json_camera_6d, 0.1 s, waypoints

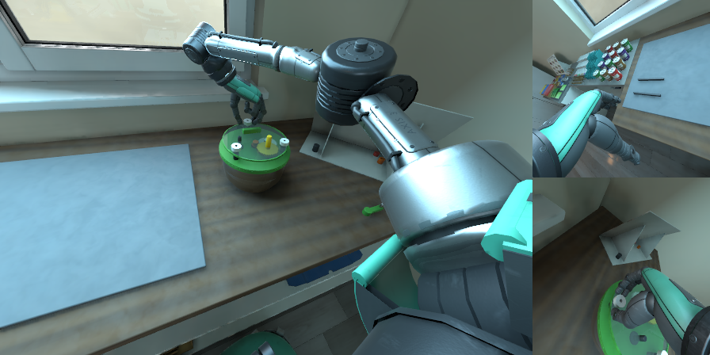R -59 -177 588, -8 70 71, 96 -13 23, 27, tips 14 25 124, 23 67 125, 6 69 125, -10 43 57, -22 41 51. L -548 179 65, -11 71 70, 90 38 -23, 96, tips 15 12 123, 21 -106 124, 4 -106 125, -13 -107 122, -28 -104 102. Base. Head -35 35. Camera 448, 12 -71 -70
{"right": {"position": [-0.059, -0.177, 0.588], "rotation": [-0.257, -0.705, 0.661, 0.963, -0.131, 0.235], "gripper": 0.027, "thumb": [0.014, 0.025, 0.124], "index": [0.023, 0.067, 0.125], "middle": [0.006, 0.069, 0.125], "ring": [-0.010, 0.043, 0.057], "little": [-0.022, 0.041, 0.051]}, "left": {"position": [-0.548, 0.179, 0.065], "rotation": [0.429, -0.601, 0.674, 0.896, 0.377, -0.235], "gripper": 0.096, "thumb": [0.015, 0.012, 0.123], "index": [0.021, -0.106, 0.124], "middle": [0.004, -0.106, 0.125], "ring": [-0.013, -0.107, 0.122], "little": [-0.028, -0.104, 0.102]}, "base": [0.000, 0.000, 0.000], "head": [-0.605, 0.610]}

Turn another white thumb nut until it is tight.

{"right": {"position": [-0.058, -0.177, 0.585], "rotation": [-0.641, -0.595, 0.485, 0.762, -0.420, 0.492], "gripper": 0.030, "thumb": [0.014, 0.024, 0.124], "index": [0.023, 0.069, 0.125], "middle": [0.006, 0.068, 0.125], "ring": [-0.010, 0.040, 0.062], "little": [-0.022, 0.039, 0.056]}, "left": {"position": [-0.548, 0.178, 0.065], "rotation": [0.431, -0.599, 0.675, 0.895, 0.377, -0.237], "gripper": 0.096, "thumb": [0.015, 0.012, 0.123], "index": [0.021, -0.106, 0.124], "middle": [0.004, -0.106, 0.125], "ring": [-0.013, -0.107, 0.122], "little": [-0.028, -0.104, 0.102]}, "base": [0.000, 0.000, 0.000], "head": [-0.609, 0.605]}
